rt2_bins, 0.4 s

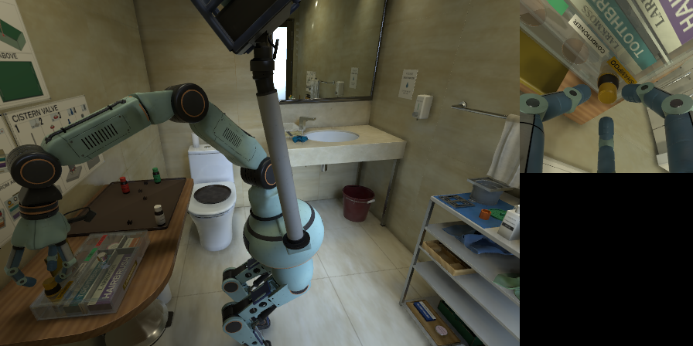R 495 367 97, 18 10 -98, -28 96 5, 39, tips 0 -27 147, 23 14 147, -24 14 147. Base. Camera 72 838 516, -11 -90 -41, -99 13 -2

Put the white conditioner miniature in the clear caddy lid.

0 101 82 145 132 121 108 186 128 128 128 128 128 128 128 128 128 128 128 128
